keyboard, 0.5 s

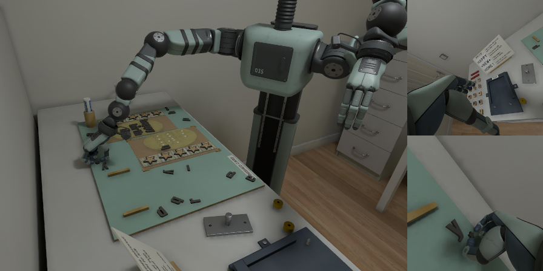R -340 573 763, 0 100 0, -87 0 -49, 9, tips 14 24 90, 15 55 91, 5 36 62, -9 34 55. L 315 238 523, 0 100 0, 52 0 85, 81, tips 13 10 103, 18 -89 104, 3 -89 105, -11 -90 102. Base. Camera 584, 2 50 86, 100 -5 0

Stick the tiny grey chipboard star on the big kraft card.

R> f4 z2 thumb 0 -6 2 index -1 7 4 middle 0 0 1 ring 0 0 2
